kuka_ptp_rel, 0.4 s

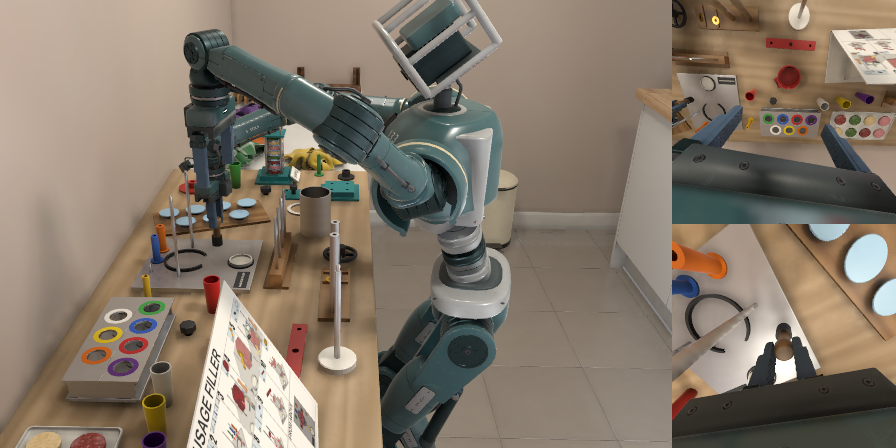R joints 94 8 -109 55 -75 78 49, 579 -60 81, -1 0 -100, -7 -100 0, 24. L joints -21 129 44 92 -52 103 -152, 400 338 389, 0 0 -100, 0 100 0, 110. Torso joints 407. Base. Camera -48 1399 826, 19 -88 -43, -98 -21 1

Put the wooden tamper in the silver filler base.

R: PTP_REL {A1 -0.01, A2 -0.03, A3 -0.01, A4 -0.05, A5 -0.01, A6 0.01, A7 -0.02}
R: GRIP(36.3)
